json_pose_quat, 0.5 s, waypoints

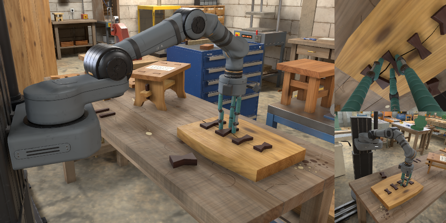R 669 185 58, -3 -1 -100, 23 -97 0, 42. Base. Camera 72 -774 534, 32 88 -35, 94 -34 0
{"arm": {"position": [0.669, 0.185, 0.058], "rotation": [0.001, 0.993, 0.113, -0.013], "gripper": 0.042}, "base": [0.000, 0.000, 0.000]}

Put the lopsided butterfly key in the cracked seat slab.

{"arm": {"position": [0.656, 0.177, 0.114], "gripper": 0.086}}
